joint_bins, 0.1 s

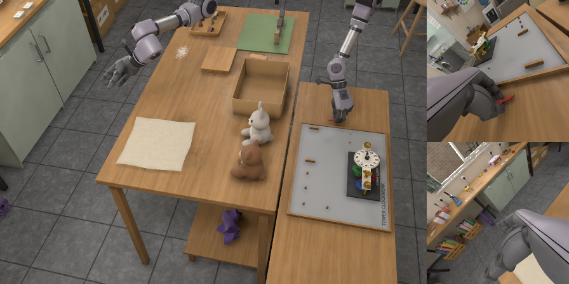R joints 48 -1 53 140 68 -34, 774 -276 354, 87 -8 -49, -31 -86 -40, 96, tips 15 -12 123, 26 105 124, 5 106 125, -16 106 122, -40 102 103. L joints -49 -1 83 -73 -32 118, 74 314 15, 1 1 -100, -56 -83 -1, 8, tips 15 -37 124, 22 -60 125, 5 -59 125, -12 -41 57, -27 -38 53. Torso joints 675. Base. Camera 1312 867 1305, -45 -50 -74, -69 72 -6

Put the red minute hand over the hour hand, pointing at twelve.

128 128 128 128 128 128 255 128 128 128 128 128 128 128 128 128 128 128 128 128 128 128 125 127 135 132 127 122 0 128 128 128 128 128 128 128 128 128 128 128 128 128 127 127 128 128 128 128
